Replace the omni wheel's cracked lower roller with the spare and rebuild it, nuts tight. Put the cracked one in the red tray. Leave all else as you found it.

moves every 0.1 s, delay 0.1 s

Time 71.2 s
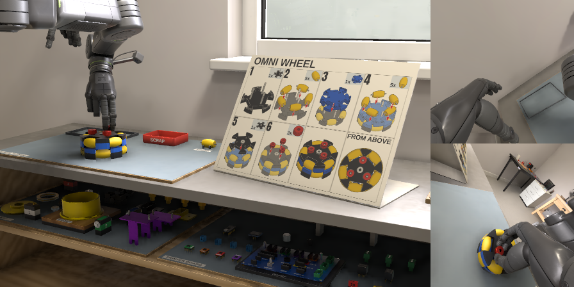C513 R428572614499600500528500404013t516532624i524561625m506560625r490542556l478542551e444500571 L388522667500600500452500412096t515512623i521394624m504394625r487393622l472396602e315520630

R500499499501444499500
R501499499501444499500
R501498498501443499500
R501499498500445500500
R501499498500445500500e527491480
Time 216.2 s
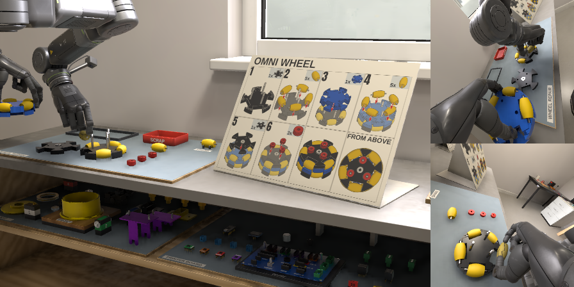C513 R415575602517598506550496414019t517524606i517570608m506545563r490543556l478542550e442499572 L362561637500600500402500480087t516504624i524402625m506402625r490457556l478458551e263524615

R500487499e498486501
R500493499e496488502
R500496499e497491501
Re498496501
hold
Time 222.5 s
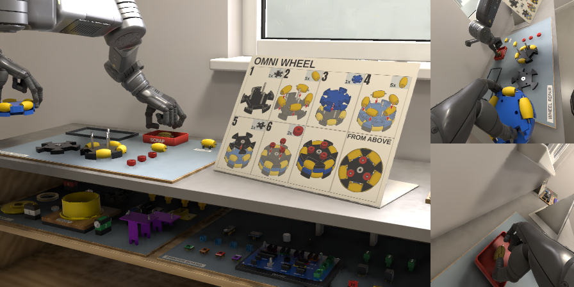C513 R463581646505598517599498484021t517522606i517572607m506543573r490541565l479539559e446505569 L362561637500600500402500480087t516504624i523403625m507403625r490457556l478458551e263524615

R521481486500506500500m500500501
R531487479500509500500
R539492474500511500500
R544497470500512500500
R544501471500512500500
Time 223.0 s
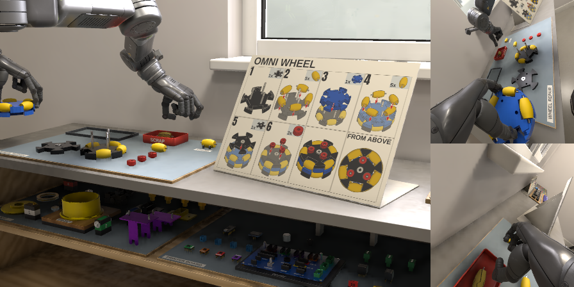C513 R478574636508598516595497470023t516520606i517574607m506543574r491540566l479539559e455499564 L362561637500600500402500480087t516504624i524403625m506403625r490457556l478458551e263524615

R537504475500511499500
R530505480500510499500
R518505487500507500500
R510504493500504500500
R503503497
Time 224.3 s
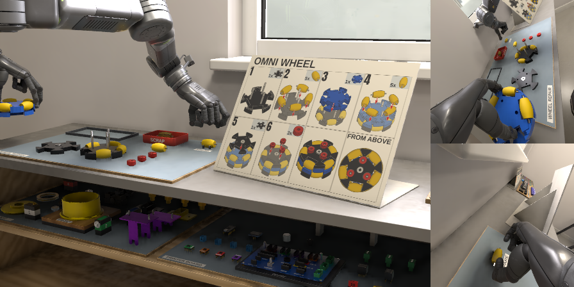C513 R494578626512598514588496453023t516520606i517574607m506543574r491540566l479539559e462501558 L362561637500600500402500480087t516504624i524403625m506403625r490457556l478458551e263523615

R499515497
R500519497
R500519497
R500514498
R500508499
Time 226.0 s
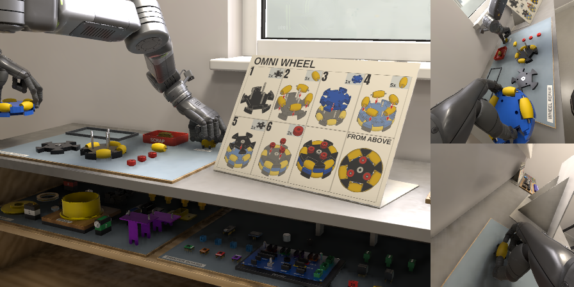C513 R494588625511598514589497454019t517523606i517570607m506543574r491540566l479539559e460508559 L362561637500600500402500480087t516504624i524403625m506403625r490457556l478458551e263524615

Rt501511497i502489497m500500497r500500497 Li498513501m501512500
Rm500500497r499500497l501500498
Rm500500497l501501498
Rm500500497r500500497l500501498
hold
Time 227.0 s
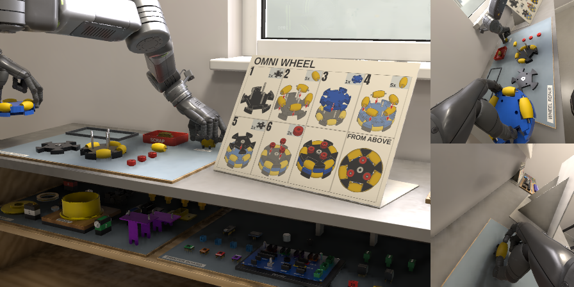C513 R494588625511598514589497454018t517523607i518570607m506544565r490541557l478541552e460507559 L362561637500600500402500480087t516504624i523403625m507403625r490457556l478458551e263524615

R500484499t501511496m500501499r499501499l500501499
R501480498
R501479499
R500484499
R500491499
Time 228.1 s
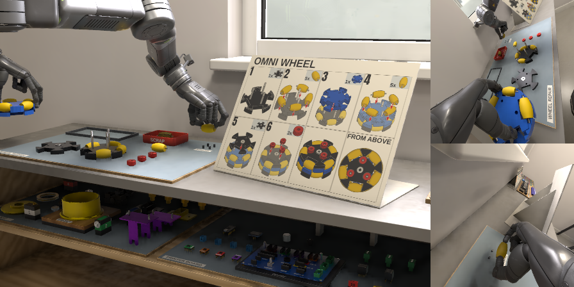C513 R494577625511598514589497454019t517523606i517570608m506545563r490542556l478542551e463500557 L362561637500600500402500480087t516504624i523403625m507403625r490457556l478458551e263524615

hold
R500495499
R500490498
R496484497
R490481496500502500500
R478483493500504500500
R467487490500507500500
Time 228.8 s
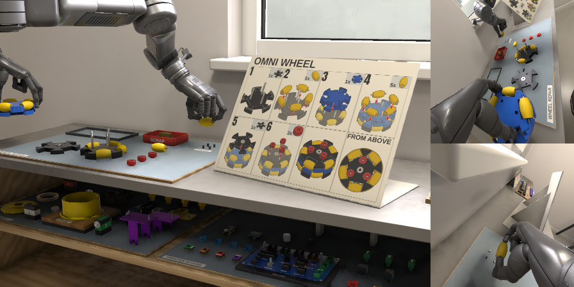C513 R492572624511598514588497453019t517523606i517570608m506545563r490542556l478542551e464496556 L362561637500600500402500480087t516504624i523403625m507403625r490457556l478458551e263523615

R456493487500509500500
R449496485500510500500
R446499483500511501500
R445500483500511501500
R445500483499511501500e486500513
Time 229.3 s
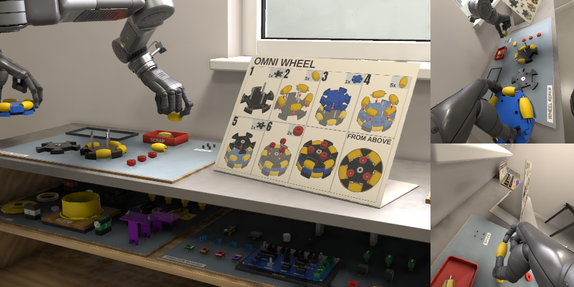C513 R469568618513598513579497439019t517523606i517570608m506545563r490542556l478542551e463493557 L362561637500600500402500480087t516504624i523403625m507403625r490457556l478458551e263524615

R444500484499511501500e481493516
R445499484500512500500e480494516
R445500483500512500500e481502515
R445500483500511501500e481506514
R446500483500511501500e478501515
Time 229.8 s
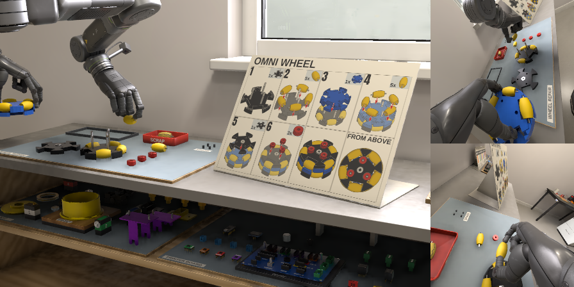C513 R440568609516598510566497425019t517523606i517570608m506545563r490542556l478542551e454492565 L362561637500600500402500479087t516504624i523403625m507403625r490457556l478458551e263524615

R452500485500510501500e476497515
R460503487500509501500e480500512
R473502492500506501500
R485503494499504501500
R494501497 Lt500476501i500513502m499512500
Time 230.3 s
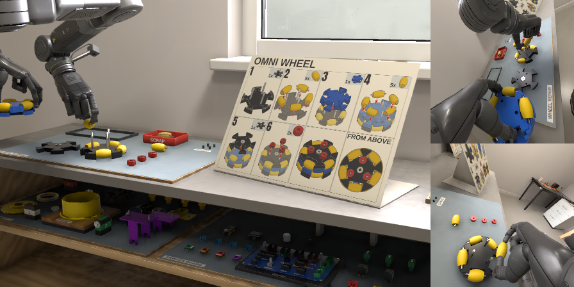C513 R417569602517598508553498415019t517523606i517570608m506545563r490542556l478542551e444492571 L362561637500600500402500479087t516504624i523403625m507403625r490457556l478458551e263524615

R497500498
hold
hold
hold
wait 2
R499506500500501500500
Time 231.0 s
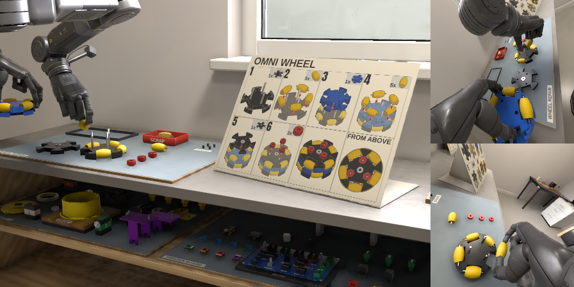C513 R416570602516598507551497414019t517523607i517570608m506545563r490542556l478542551e443493572 L362561637500600500402500480087t515504624i524402626m506403625r490457556l478458551e263524615

R498514501499501499500
R498523501
R499527500
R500528499
R501523499e496520500
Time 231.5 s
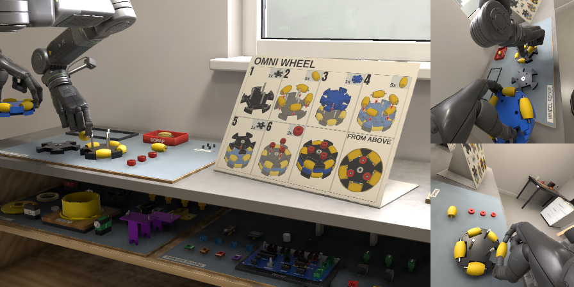C513 R415579603517598505550496414019t517523607i517570608m506545563r490542556l478542551e440499573 L362561637500600500402500479087t515504624i524402626m506403625r490457556l478458551e263524615

R501515499e498516499
R500508498
R500504499
R500503499e500508499
R500501499
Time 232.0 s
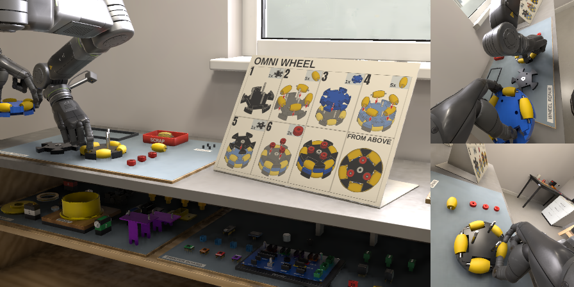C513 R415587602517598505550496414019t517523606i517570608m506545563r490542556l478542551e439506573 L362561637500600500402500480087t515504624i524402626m506403625r490457556l478458551e263523615

hold
hold
Rt500505499i501494498
Rt499500500i500499500
R501498499t500499500i500501500
Rt500498500i500502500
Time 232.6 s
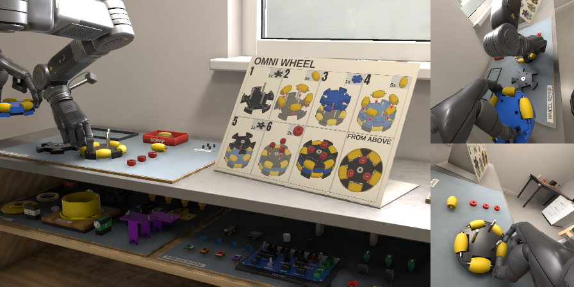C513 R415587603517598506550496414019t517523606i517570608m506545563r490542556l478542551e439507572 L362561637500600500402500480087t515504624i524402626m506403625r490457556l478458551e263523615

R500497499t500497500i500502500
R500497499t499496500i499504500m500500501r500500501l500500501
Rm500499505r500500503l501498503
Rm500498507r500499504l501497504
Ri500501499m500499507r500499507l500499504
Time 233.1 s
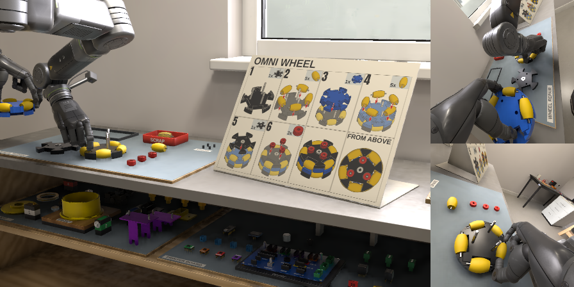C513 R415586603517598505550496414025t516519606i517575608m506544566r490542558l478541553e439507572 L362561637500600500402500480087t515504624i524402626m506403625r490457556l478458551e263523615

Rm500500506l500500502 Lt501476501i498514501m501512500
R500498498r500499505l500500502
R500495498m500501503r500500502
R501491499r500500502l500500502
R501483499r500500501
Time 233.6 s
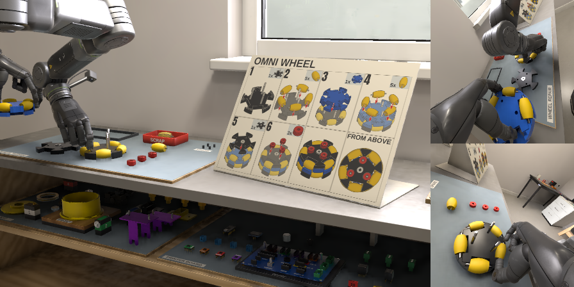C513 R415585602517598505551496414026t516519606i517575607m506544574r490540565l478540557e440507572 L362561637500600500402500480086t515504624i523403625m506403625r490457556l478458551e263523615

R500476499l501500501
R500470499l501500501e504479500
R500467499e501470501
R501466498500499500500l500499501e500470501
R502468498500498500500e503475498
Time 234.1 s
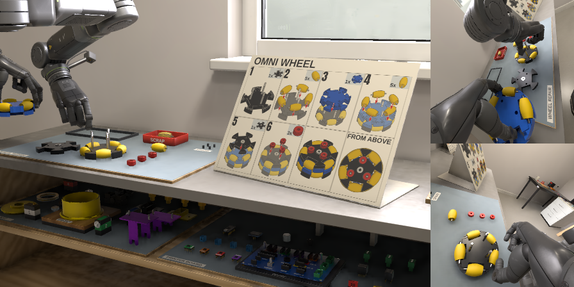C513 R415571603517598506551496414026t516519606i517575607m506544574r490540566l479540559e442497572 L362561637500600500402500480086t515504624i523403625m506403625r490457556l478458551e263524615

R506475496500494501500e504477497 L503498498500498500500
R509482495499490501500e505476495 L506498497500496500500
R513490493499486501500l501500500e508480493 L510498496500493500500
R515495491499482501500 L514499494500490500500
R516498491499481501500 L519499493501486501500
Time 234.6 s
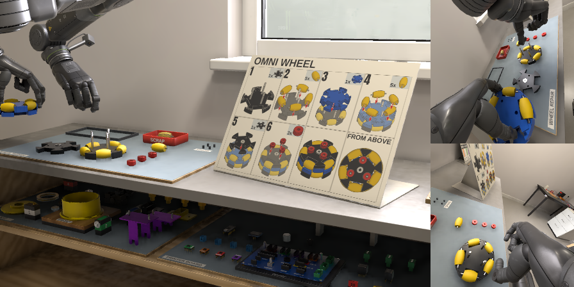C513 R419562601514599508565496424026t516519606i517575607m506544574r490540566l479539559e445484570 L365561636500600500404500472086t515504624i523403625m506403625r490457556l478458551e265525616

R516498491499481501500 L523499492501483501500
R517498491499481501500 L525499491500481500500
R517499491499480501500 L526499491500480500500
R516499491499480501500 L526499491501480500500
R516498491499481501500 L526499491501480500500
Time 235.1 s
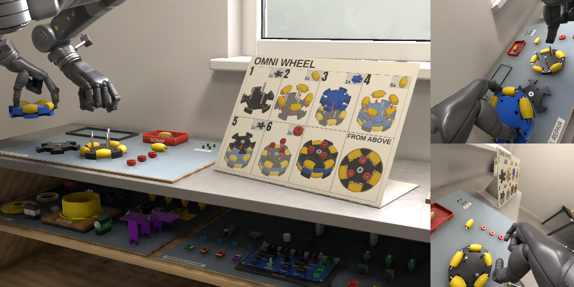C513 R428562597509599510588497452026t516519606i517575607m506544574r490540566l479539559e453479564 L377562633500600500418500443086t515504624i523403625m506403625r490457556l478458551e279533619

R517498491499481501500 L526499491501480500500
R516498491499481501500 L525499491500481500500
R516498491499480501500e520496479 L525499491500481500500
R516498492499480500500 L524499491500482500500e542506500
R516499492499481500500 L521499492501484500500
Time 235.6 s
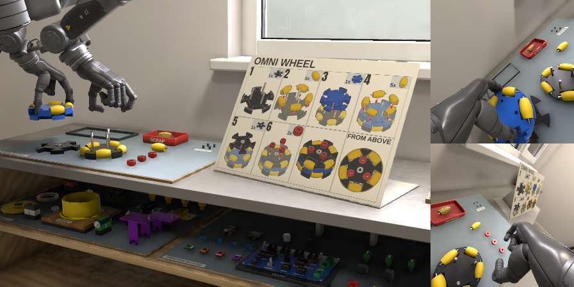C513 R436561593503599510599498487026t516519606i517575607m506544574r490540566l479539559e463475554 L390562629500600500444500417086t515504624i523403625m506403625r490457556l478458551e300540621

R516499492498481500500 L516499494501487501500
R516498491498480500500 L511499496500491501500
R515498492499481500500 L506498498500495500500
R515498492499481500500e522505467 L502498498
R515498492499481500500e525516462
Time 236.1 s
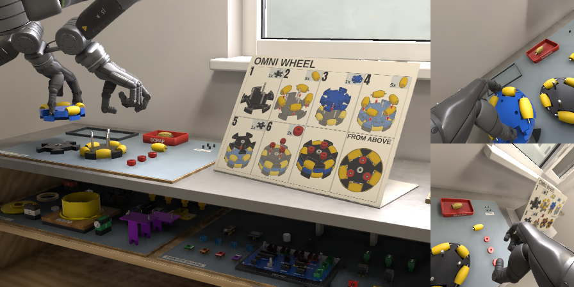C513 R445561589500600508597498522026t516519606i517575607m506544574r490540566l479539559e472472541 L397562627500600500459500409087t515504624i523403625m506403625r490457556l478458551e314542620

R515499492499480500500e525520458 L500499499
R515499492499480500500e521516457 L500499499500500500500
R515498492499481499500e517515456
R515497492499481499500e513512457
R515498492498480499500e510510457
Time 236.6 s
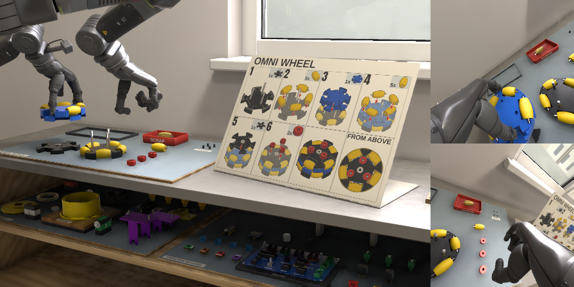C513 R453561585498600505583499555026t516519606i517575607m506544574r490540566l479539559e484480520 L397562626500600500459500409087t515504624i523403625m506403625r490457556l478458551e315542620

R515498492499480499500e507514456
R515498492499481499500e505512458
R515499492499481499500e502513460 L499499500
R514499493499481499500e500514463
R514498492499481499500e498510466
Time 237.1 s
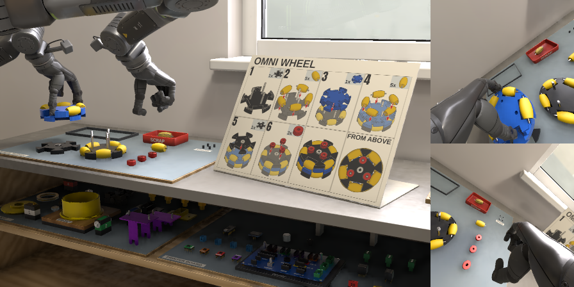C513 R462560581499600502559500581026t516519606i517575607m506544574r490540566l479539559e487487497 L397562626500600500459500409087t515504624i523403625m506403625r490457556l478458551e315542620

R513498493500482499500
R510498494500485499500
R507498496500490499500
R504498497500494499500e498506490
R501499499500497500500
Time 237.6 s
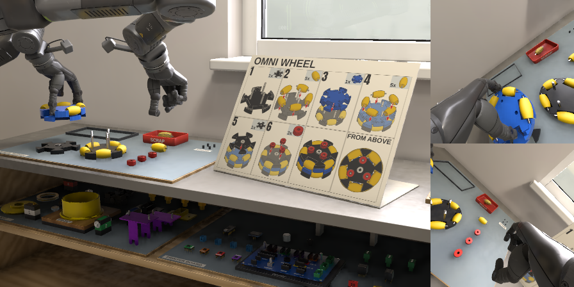C513 R468560578500600501536499593026t516519606i517575607m506544574r490540566l479539559e486490484 L397562626500600500459500409087t515504624i523403625m506403625r490457556l478458551e315542620

hold
R499498500
Li500513502m499512500
hold
hold
hold
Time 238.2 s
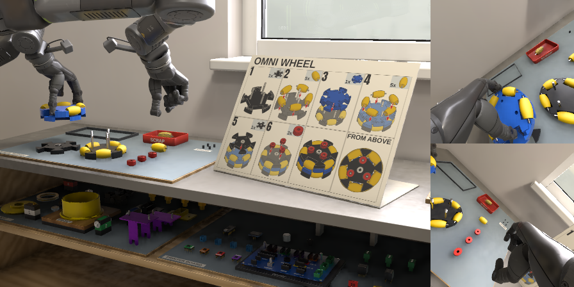C513 R468560578500600500534500594026t516519606i517575607m506544574r490540566l479539559e486491482 L397562627500600500459500409087t515504624i524403625m506403625r490457556l478458551e315542620

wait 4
R498498500 L498498500
R497498500
hold
hold
R499499500
hold
L502499498
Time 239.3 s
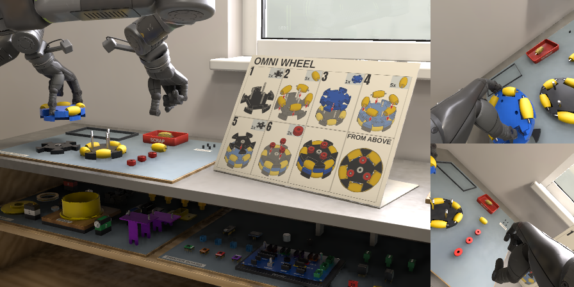C513 R468560578500600500534500594026t516519606i517575607m506544574r490540566l479539559e486491483 L397562627500600500459500409087t515504624i524403626m506403625r490457556l478458551e315542620

L506499495
L513499492
L520499489
L526500485
L531500482e533492496
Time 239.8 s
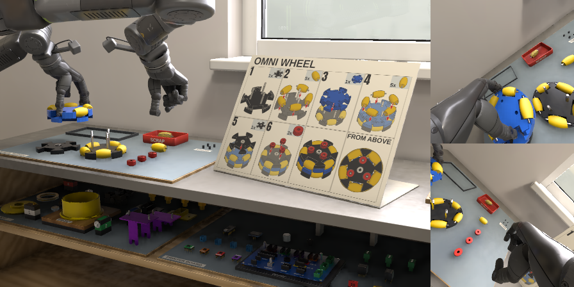C513 R468560578500600500534500594026t516519606i517575607m506544574r490540566l479539559e486491483 L404563623499600500459500409087t515504624i524403626m505403625r490457556l478458551e321542619

L533500481e533482501
L533499482500500500500e533478502
L530501483e530485497
L525502486
L518503489
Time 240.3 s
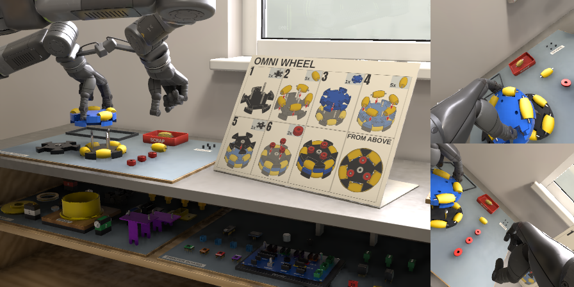C513 R468560578500600500534500594026t516519606i517575607m506544574r490540566l479539559e486491483 L422564614499600500459500409087t515504624i524403626m506403625r490457556l478458551e338536617

L512502492
L505501496
L501500499
L499500500
hold
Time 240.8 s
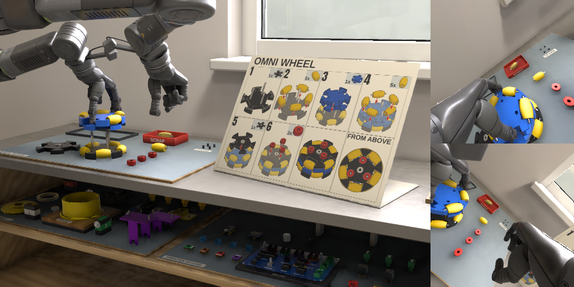C513 R468560578500600500534500594026t516519606i517575607m506544574r490540566l479539559e486491483 L426566611499600500459500409087t515504624i524403626m506403625r490457556l478458551e344536614

hold
hold
Li498514501m501512500
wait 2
L498501500499501500500
L498503499
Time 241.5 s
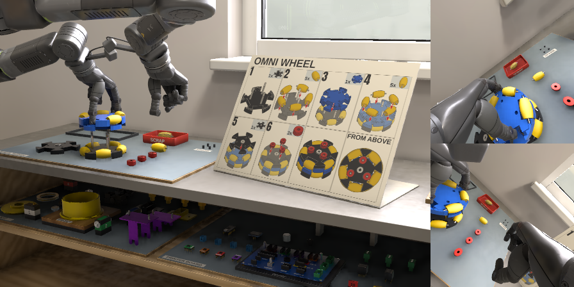C513 R468560578500600500534500594026t516519606i517575607m506544574r490540566l479539559e486491483 L427566611499600500459500409087t515504624i523403625m506403625r490457556l478458551e343536614

L498504499
L499504500500500499500
L499504500
L498503500
hold
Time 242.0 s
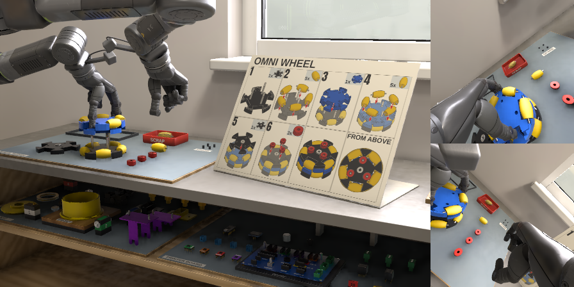C513 R468560578500600500534500594026t516519606i517575607m506544574r490540566l479539559e486491483 L426568611500600499459499409087t515504624i523403625m506403625r490457556l478458551e342537614

hold
hold
L499501499
L499504499
L499509500
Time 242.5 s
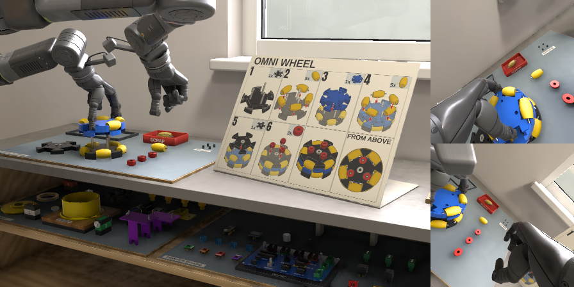C513 R468560578500600501534500594026t516519606i517575607m506544574r490540566l479539559e486491483 L426570611500600499459499409087t515504624i523403625m506403625r490457556l478458551e342538614

L499513500
L499516499
L499516499
L499511500
L499507500e499500500
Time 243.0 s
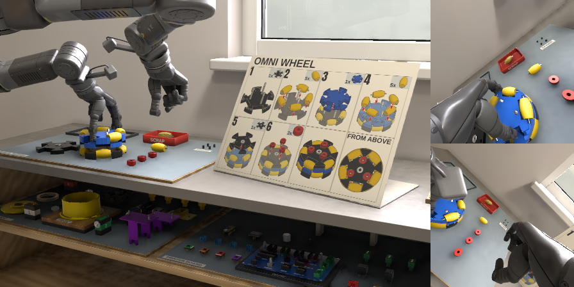C513 R468560578500600500534500594026t516519606i517575607m506544574r490540566l479539559e486491483 L426578611500600499459499409087t515505624i523403625m506403625r490457556l478458551e341541612

L499504499
L499501500
hold
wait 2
L499499499t501488501i500507501m500506500
Lt501500500i500501500m500501500
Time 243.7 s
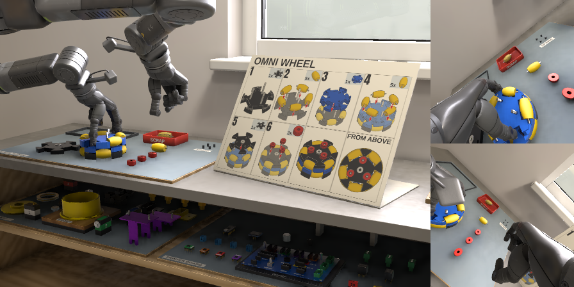C513 R468560578500600500534500594026t516519606i517575607m506544574r490540566l479539559e486491483 L426580611500600499459499409087t515505624i523403625m506403625r490457556l478458551e340541612

Lt500501500i500499500m500499500
Lt500501500i500498500m500498500
Lt500501500i500498500m500498500
Lt500502500i500498500m500497500
Lt500506499i500494499m500493500r500502504l500501502
